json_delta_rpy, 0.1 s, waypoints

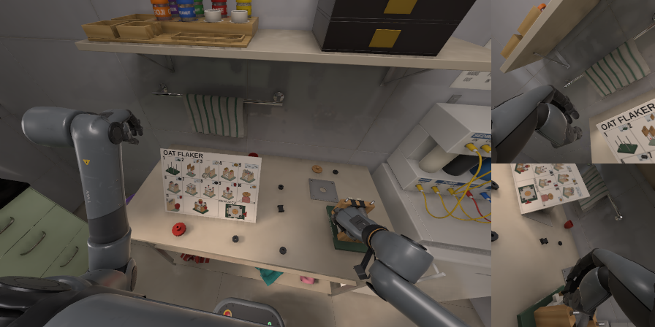R 419 -274 169, 30 -25 -92, 82 57 11, 23, tips 16 27 123, 25 66 125, 6 66 124, -14 43 56. L 499 420 404, 32 10 -94, -91 -24 -34, 14, tips 16 -31 123, 25 -62 124, 6 -62 124, -13 -40 66. Base. Camera 129 13 736, 68 11 -73, 16 -99 0

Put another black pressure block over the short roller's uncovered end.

{"right": {"position": {"x": 6.8, "y": -48.2, "z": 22.2}, "rotation": {"roll": 0.1, "pitch": -2.6, "yaw": -9.0}, "grip": 0.09, "thumb": {"thumb_x": 5.0, "thumb_y": 33.2, "thumb_z": -13.4}, "index": {"index_x": -2.0, "index_y": -19.5, "index_z": -7.0}, "middle": {"middle_x": 0.0, "middle_y": -15.9, "middle_z": -7.0}, "ring": {"ring_x": 0.2, "ring_y": -0.7, "ring_z": -0.4}}, "left": {"position": {"x": -0.2, "y": 0.8, "z": -0.6}, "rotation": {"roll": 0.1, "pitch": 0.0, "yaw": 0.0}, "thumb": {"thumb_x": 0.1, "thumb_y": 0.8, "thumb_z": 0.0}, "index": {"index_x": 0.3, "index_y": 0.0, "index_z": 0.0}, "middle": {"middle_x": 0.0, "middle_y": 0.5, "middle_z": 0.0}, "ring": {"ring_x": -0.1, "ring_y": 0.0, "ring_z": -0.3}}}
